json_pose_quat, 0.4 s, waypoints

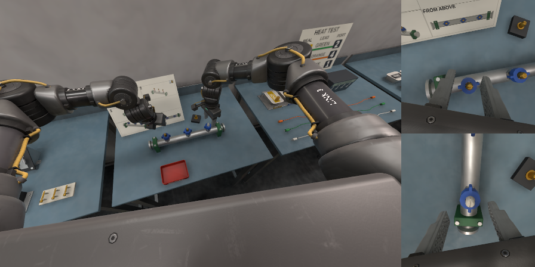R 574 -125 154, 0 0 -100, 91 40 0, 59. L 557 138 198, 41 -11 -90, -24 -97 0, 38. Base. Head -8 57. Camera 120 -10 739, 54 -8 -84, -14 -99 0
{"right": {"position": [0.574, -0.125, 0.154], "rotation": [0.002, -0.546, -0.838, 0.002], "gripper": 0.059}, "left": {"position": [0.557, 0.138, 0.198], "rotation": [0.028, 0.968, -0.119, 0.218], "gripper": 0.038}, "base": [0.000, 0.000, 0.000], "head": [-0.140, 0.993]}

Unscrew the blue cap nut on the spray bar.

{"right": {"position": [0.576, -0.120, 0.106], "rotation": [0.002, -0.547, -0.837, 0.002], "gripper": 0.056}}
